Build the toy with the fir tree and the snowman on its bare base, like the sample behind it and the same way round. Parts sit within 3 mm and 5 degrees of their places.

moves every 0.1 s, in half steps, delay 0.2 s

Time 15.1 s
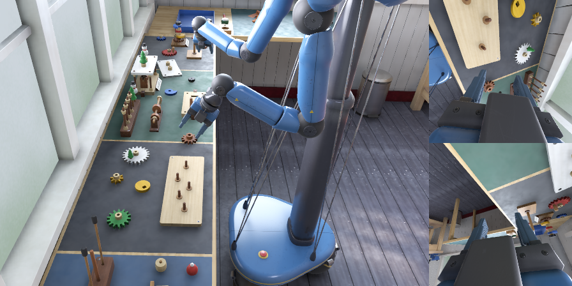C537 R496710731514582556403500524060e546673645 L482703531452587510416451523060e585679512

hold
hold
B500497500
B499491500
B498483500
L501498506 B498477500
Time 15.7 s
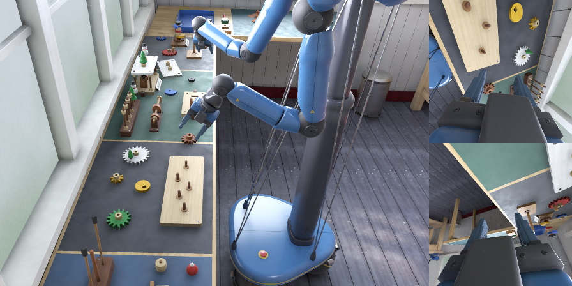C537 R495710731514582556403500524060e546673646 L482703529451587509417451524060e585679512

B498471500
B497466500
B496461500
B496457500
B496454500
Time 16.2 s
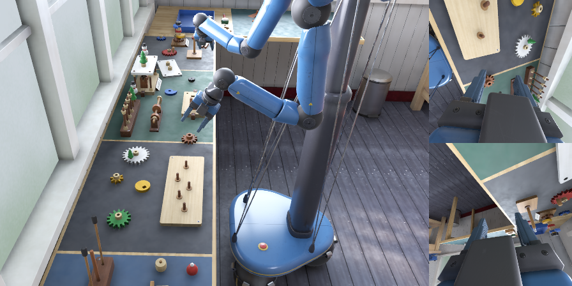C537 R497710745514582556403500524060e547673659 L484703543451587509417451524060e587679526

B496451500
B496450500
B496449500
B496449500
B495449500
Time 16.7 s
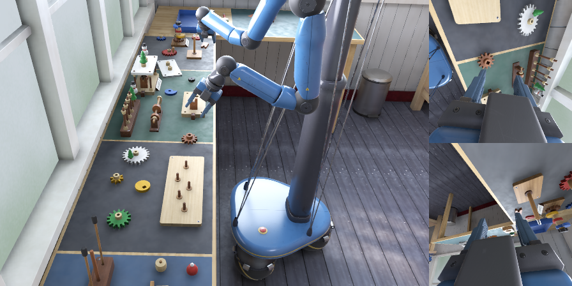C537 R499710771514582556403500524060e550673685 L486703569451587509417450524060e589679552

B495451500
B496454500
B497457500
B497462500
B497466500
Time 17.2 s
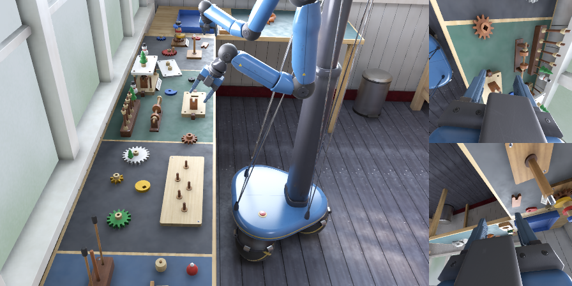C537 R502710799514582556403500524060e553673713 L489703597451587509417451524060e592679579

B497472500
B498478500
B499484500
B499490500
hold
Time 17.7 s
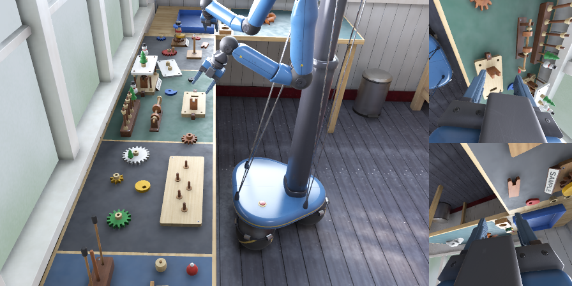C537 R504711817514582556403500524060e554673731 L490703615451587508417451524060e593679597

hold
R498500496
R487518500
R473542504
R459562506
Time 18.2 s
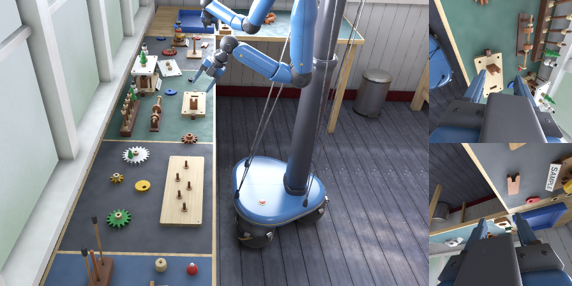C537 R504710819514582556403500524060e554673733 L491703617451587509417451524060e594679599

R452572505
R458560505
R471540500501500502500
R486518498
R497504499
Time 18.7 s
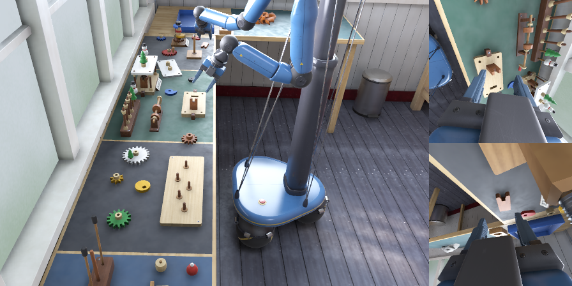C537 R493726820514582556403501524060e547669737 L491703617451587509417451524060e594679599

hold
hold
R500500500
hold
R501510506
